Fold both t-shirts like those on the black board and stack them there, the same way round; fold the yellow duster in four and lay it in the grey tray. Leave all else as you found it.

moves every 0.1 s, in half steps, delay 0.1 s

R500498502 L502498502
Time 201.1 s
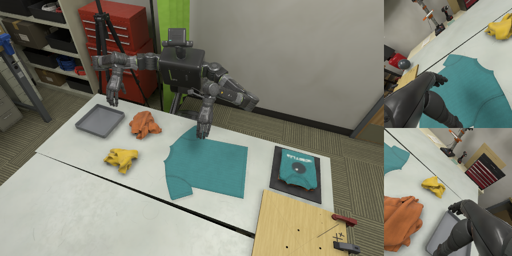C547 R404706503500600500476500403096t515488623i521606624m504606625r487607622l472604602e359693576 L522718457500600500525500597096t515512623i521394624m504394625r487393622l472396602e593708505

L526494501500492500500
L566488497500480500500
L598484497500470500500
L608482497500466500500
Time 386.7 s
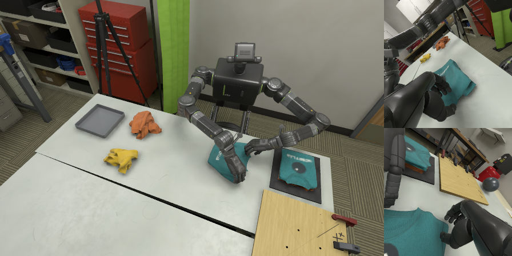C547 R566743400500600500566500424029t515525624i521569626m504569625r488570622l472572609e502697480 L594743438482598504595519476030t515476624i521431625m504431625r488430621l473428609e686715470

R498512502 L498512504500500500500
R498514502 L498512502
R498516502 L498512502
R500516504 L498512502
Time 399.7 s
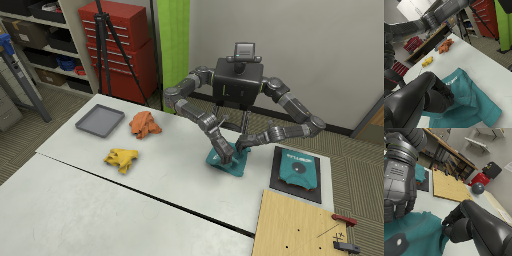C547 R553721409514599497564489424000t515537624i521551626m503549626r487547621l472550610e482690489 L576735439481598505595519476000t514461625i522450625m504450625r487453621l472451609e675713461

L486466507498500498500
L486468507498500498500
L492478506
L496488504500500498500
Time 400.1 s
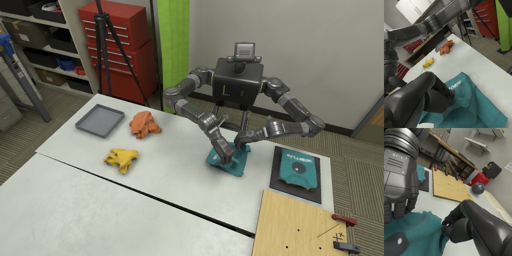C547 R553721409514599497564489424000t515537624i521551626m503549626r487547621l472550610e482690489 L574729440482598504595518476000t514461625i522450625m504450625r487453621l472451609e672710459

hold
hold
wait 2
R488494503 L483484511
R476490505 L469468521500500498500
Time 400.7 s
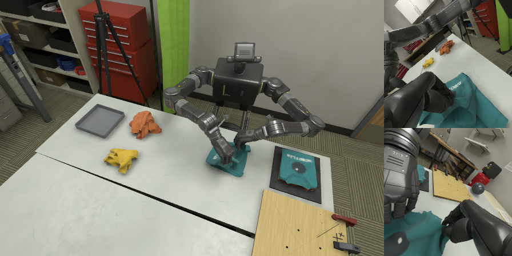C547 R553721409514599497564489424000t515537624i521551626m503549626r487547621l472550610e482690489 L574729440483598504595517476000t514461625i522450625m504450625r487453621l472451609e671709459

R468486504498500498500 L459458528
R470486505498500496500 L459458528498500498500
R470488505 L459460526498500498500
R472490505500500498500 L459460526e463468482
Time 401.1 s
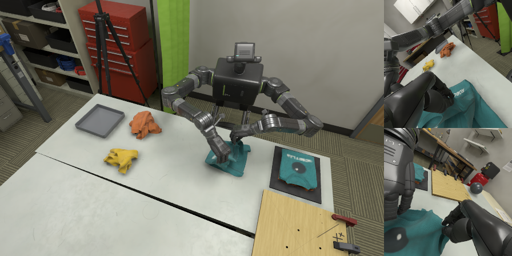C547 R548719410515599496564487424000t515537624i521551626m503549626r487547621l472550610e479690491 L567722444484599504596516476000t514461625i522450625m504450625r487453621l472451609e666706456

R470488505500500498500e486498509 L459460526500500498500
R470488505500500496500e485498511 L459460526500500498500
R466488506498500496500 L455470526498500498500
R462490506498500496500 L449480526498500498500
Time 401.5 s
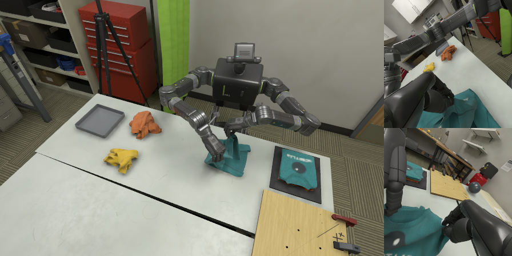C547 R542718410517599496564486424000t515537624i521551626m503549626r487547621l472549610e476690493 L559715449486599504596515476000t514461625i522450625m504450625r487453621l472451609e659700453

R460492508498500496500 L447490525
R458492506500500496500 L447488523500500498500
R458492506500500496500 L447488523498500498500
R458490506498500494500 L447488525498500498500
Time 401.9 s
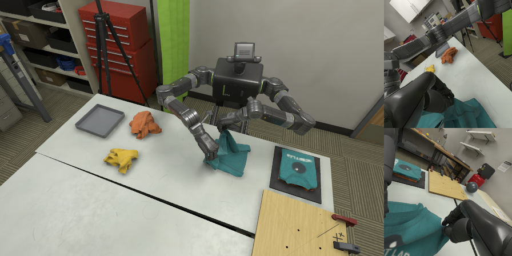C547 R534716411519598495564484425000t515537624i521551626m503549626r487547621l472550610e472692497 L549712454487599503596513475000t514461625i522450625m504450625r487453621l472451609e649696450

R460492508498500494500 L447488525498498498500
R458494508498500494500 L447490525
R460500508498500494500 L447500521500500498500
R456508508498500494500e479512519 L447510519500500498500e448490497
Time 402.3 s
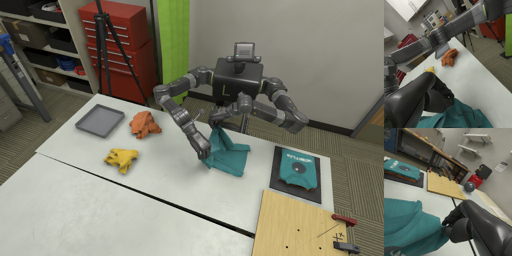C547 R526715412523597494563480425000t515537624i521551626m503549626r487547621l472550610e468694500 L539710458489599502596511476000t514461625i522450625m504450625r487453621l472451609e639693449

R457512510498500494500 L447516517498500498500
R455512510498500494500 L447516517498500498500
R457512510498500492500 L447516519
R458514508498500492500 L447516519500500498500
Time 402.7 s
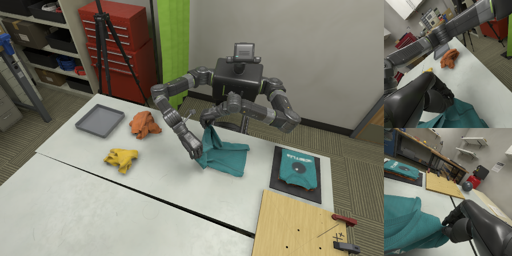C547 R517717414528596493562477425000t515537624i521551626m503549626r487547621l472550610e463697505 L528713462491600502597509476000t514461625i522450625m504450625r487453621l472451609e628691449

R458516508498500494500 L447518517
R457516510498500494500 L447518517498500498500
R459520512498500494500 L451524516
R463524510498500494500 L457530514498500498500e455504510
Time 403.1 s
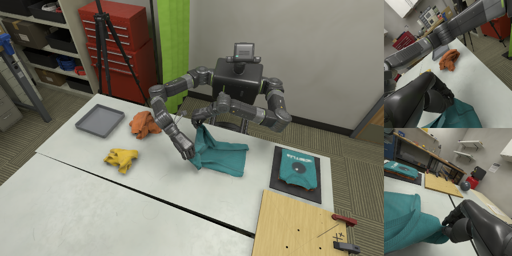C547 R509721415532594492561473425000t515537624i521551626m503549626r487547621l472550610e460701509 L517717465493600502597507475000t514461625i522450625m504450625r487453621l472451609e618692450

R465528510498500494500 L459534512
R465530510498500494500 L459536512500500498500
R463530510498500494500 L459536512
R463530510500500494500 L459536512498500498500e459502512
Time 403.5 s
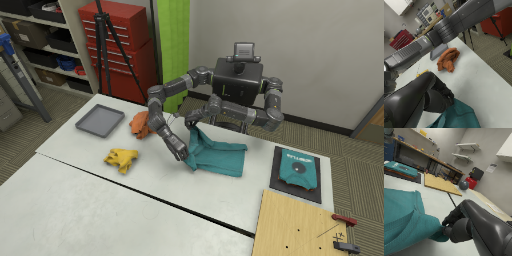C547 R501726417537593490559469426000t515537624i521551626m503549626r487547621l472550610e457706513 L508724468495600501597505475000t514461625i522450625m504450625r487453621l472451609e609693452

R463528510500500494500 L459534512e461488514
R465530510498500494500 L461534512498500498500e459484516
R467532510498500494500 L463536512e461500516
R472536509498500496500 L465540510498500498500e459514516
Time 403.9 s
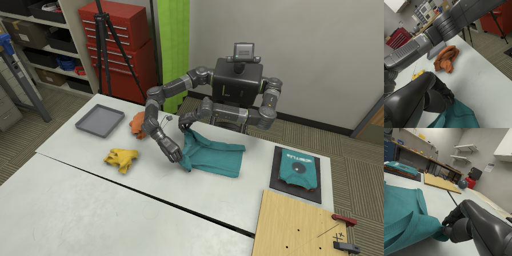C547 R494733419541591490558466426000t515537624i522551626m503549626r487547621l472550610e455710516 L500731470496600501597504475000t514461625i522450625m504450625r487453621l472451609e601692455

R472536507498500496500 L468544508498500498500e459522518
R474540507498500496500 L467542510
R472538507498500496500 L467542510500498498500
R474536507500500496500 L469540511
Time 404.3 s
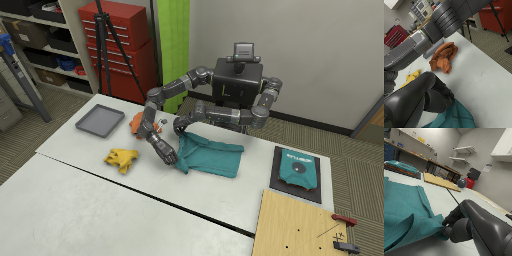C547 R488740420544589489557463427000t515537624i522551626m503549626r487547621l472550610e455714518 L493740472498600500597502475000t514461625i522450625m504450625r487453621l472451609e594695459

R484522505 L482526507498500498500
hold
L502498502
hold
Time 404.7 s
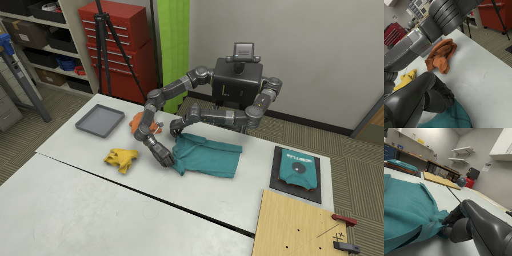C547 R484746421546588489556462427000t515537624i522551626m503549626r487547621l472550610e455717519 L488746473500600500597500475000t514461625i522450625m504450625r487453621l472451609e589698461

hold
hold
hold
R506496500 L504496500
hold
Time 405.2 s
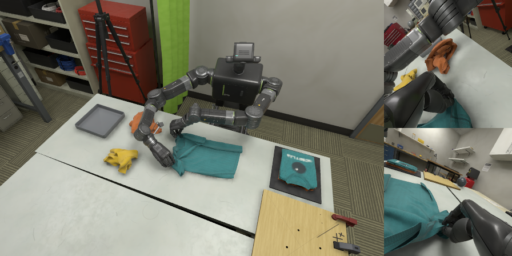C547 R484746421545588489556462426000t515537624i522551626m503549626r487547621l472549610e455717519 L488746473500600499597500475000t514461625i522450625m504450625r487453621l472451609e589698461

hold
R502496500
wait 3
Rt504531486i498481492m502491495r500501501 Lt505468485i497518492m501508496r500499500l500499500
Rt502519492i499493496m501500497r499507501l499505500 Lt503481492i499507497m501500498r499493501l500495500
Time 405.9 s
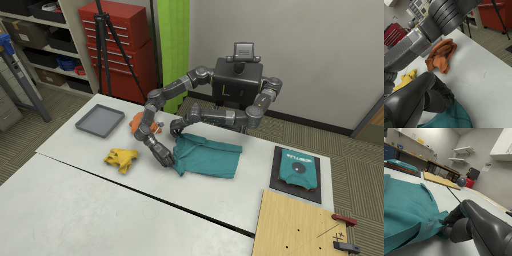C547 R484745421545588489556462427000t515537624i522551626m503549626r487547621l472550610e456717519 L488746473500600499597500475000t514461625i522450625m504450625r487453621l472451609e590698461

R500496502t501498499i500508500m500514501r499517502l498514501 L500496502t502502498i499490500m500487501r500487501l498486501
R500496502500500502500t501488500i501517500m500517500r499520501l500520500 Lt501514500i500483500m501483500r500477502l500480500
R500494502t500484500i500517499m502513499r501512500l501517500 Lt502516500i499481499m500485500r500483500l500485500
Rt500487501m502509499r501507498l501508499 L502498502m500491500r500490499
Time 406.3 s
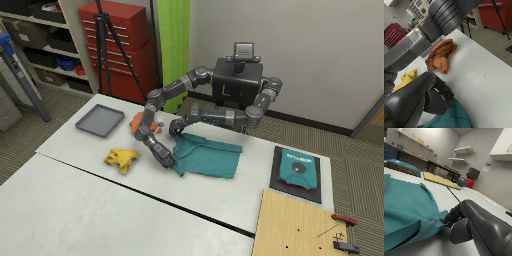C547 R484745421545589489556462427009t515536624i521559626m503561626r486562623l471562610e456717519 L488745473500600500597500475007t515463624i521443626m504439626r487440623l471438610e589698461

R500496500500500502500t500495501i500504500r501503499l501504499 Lt500505500i499494500m500496500l501496499
R500496500t500499500m500502500 L500498502i500499500
R500494500500500502500t500501500l500501500
Rr500501500 Ll500499500
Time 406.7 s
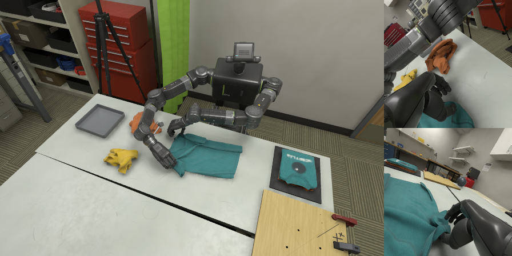C547 R484745421544589489557463427031t515523625i521570626m505569625r487569622l473572609e456717518 L488745473500600499597500475031t515476624i521430625m504431625r487430622l472429609e589698462

R502496502500500502500 L502496502
R502496502
R500494502500500502500
R498494502e500490496 L500498502
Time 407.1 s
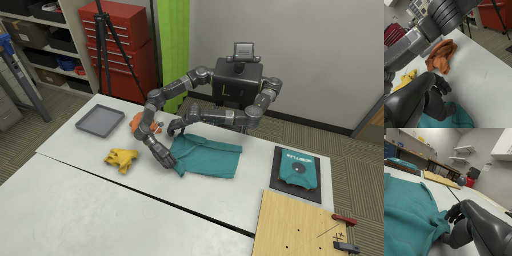C547 R484745421543589489557463426030t515524624i521570626m504569625r487570622l472572609e456716518 L488745473500600500597500475031t515476624i521430625m504430625r487430622l472428609e589698462

R494492502502500504500e500488494 L496494504
R490490502502500506500 L490492506
R488488499502500508500 L488490505
R488488499502500508500 L488490505
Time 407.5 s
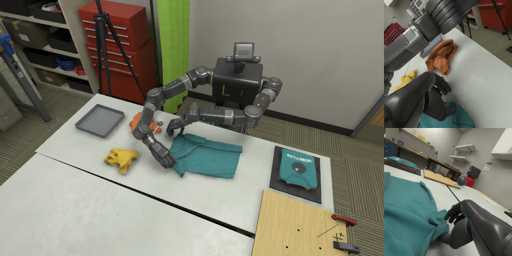C547 R482744421541591490558465426030t515524624i521570626m504569625r487570622l472572609e455714518 L486745473500600500597500475031t515476624i521430625m504430625r487430622l472428609e588698463

R488486499502500508500 L488488505500500500500
R486488501502500508500 L488488505
R486486501502500508500 L488488505
R486486501502500508500 L490488504
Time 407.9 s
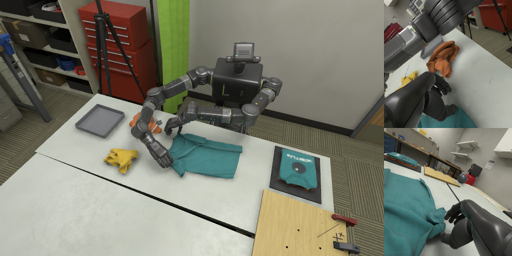C547 R479742420536593491560469426030t515524624i521570626m504569625r487570622l472572609e455712517 L483743474500600500597500475031t515476624i521430625m504430625r487430622l472428609e584697465

R486478505504500510500 L498480502500496500500
R486468509503500514500 L510472500500492500500
R485460513503500516500 L518464499500490500500
R485460515503500516500 L518464499500490500500e514472493
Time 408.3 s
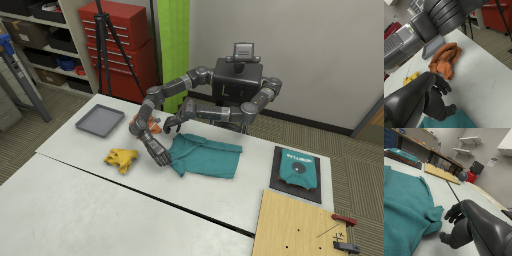C547 R475739421530595493561475425030t515524624i521570626m504569625r487570622l472572609e455709516 L482740474500600500597500478031t515476624i521430625m504430625r487430622l472428609e584696465

R485460513503500514500 L516464497500490500500
R485460513503500514500 L516466497500490500500
R485460513503500514500 L518466497500490500500
R483462515503500516500 L518464497500488500500
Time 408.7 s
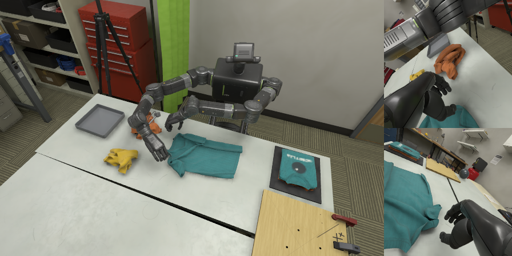C547 R471731423520598495563483425030t515524624i521570626m504569625r487570622l472572609e454704517 L485734474500600500599500484031t515476624i521430625m504430625r487430622l472428609e587690464

R483462513503500516500e500468500 L518464499500490500500
R485462515503502514500 L522464497500488500500
R487470517504504510500 L545474490500480500500
R491484524502508506500 L571482481500472500500e567464473
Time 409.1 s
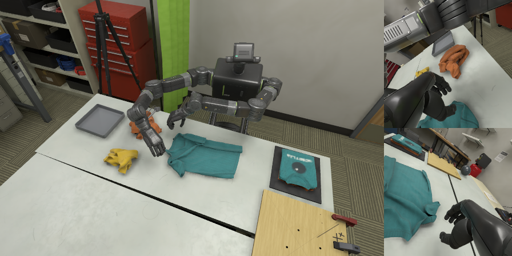C547 R467725426510599497565491424030t515524624i521570626m504569625r487570622l472572609e454698518 L489727473500600500600500492031t515476624i521430625m504430625r487430622l472428609e590685462

R491490524502510504500 L587488474500468500500
R491492526502512504500 L589488474500466500500
R491492526502512502500 L589490476500466500500
R491492526500512502500 L589490474500466500500e577468488
